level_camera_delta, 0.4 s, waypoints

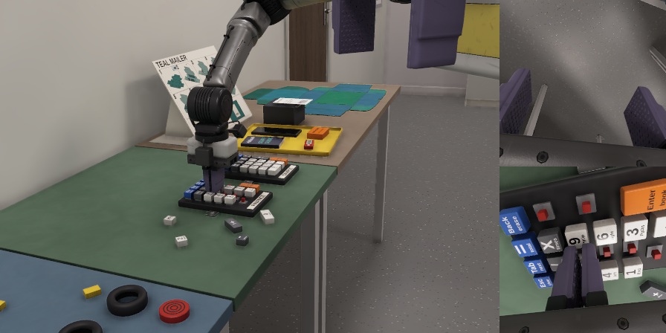R -89 404 1039, -1 100 0, 92 0 -39, 4. L 114 52 443, 0 100 0, -38 0 92, 94. Camera 1207, -1 33 94, 100 4 0

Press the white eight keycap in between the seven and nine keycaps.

R503511499500500499503 L502501498500500500500
